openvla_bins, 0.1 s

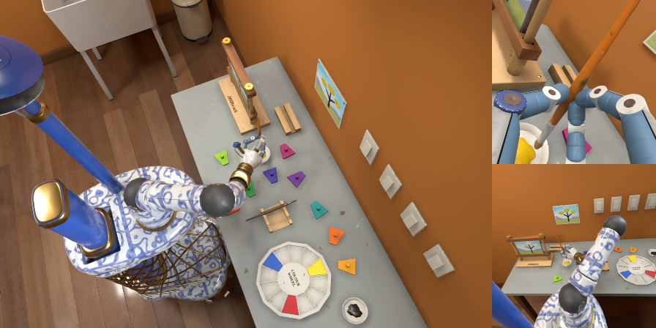R 56 -102 1529, 37 -77 52, 93 25 -29, 4, tips 0 -14 145, 5 7 142, -6 6 142. Base. Camera 2285, -8 -43 -90

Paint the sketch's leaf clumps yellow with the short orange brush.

128 127 128 130 126 129 11 128 128 128 128 128 128 128 128 128 128 128 128
